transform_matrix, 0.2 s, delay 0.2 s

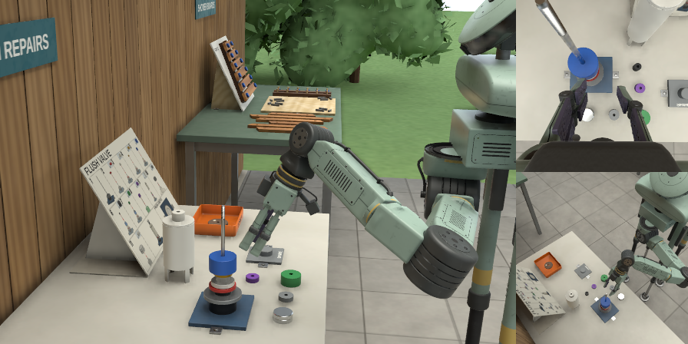R 643 107 158, 46 1 -89, 0 -100 -1, 50. Base. Camera 496 1372 691, 11 -95 -29, -99 -12 2
matrix: 0.889 0.002 0.459 0.643 0.000 -1.000 0.006 0.107 0.459 -0.006 -0.889 0.158; gripper: 0.050
base: 0.000 0.000 0.000

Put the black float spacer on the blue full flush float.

matrix: 0.892 0.000 0.453 0.651 -0.001 -1.000 0.003 0.034 0.453 -0.003 -0.892 0.108; gripper: 0.042
